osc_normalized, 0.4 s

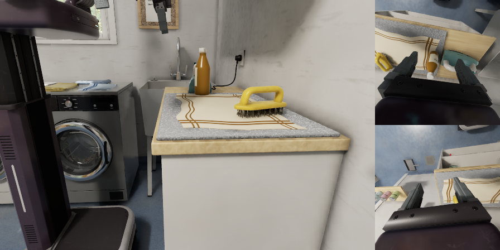R 297 -378 1183, 15 -12 -98, -4 99 -13, 75. L 415 110 1176, 15 -3 -99, 2 100 -3, 94. Camera 448 -874 1064, 6 95 -30, 100 -7 0

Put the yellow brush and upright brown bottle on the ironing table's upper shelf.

[0.518, 0.108, -0.268, -0.135, -0.377, 0.014, -0.60, 0.143, -0.001, -0.271, -0.059, -0.390, -0.044, -1.00]
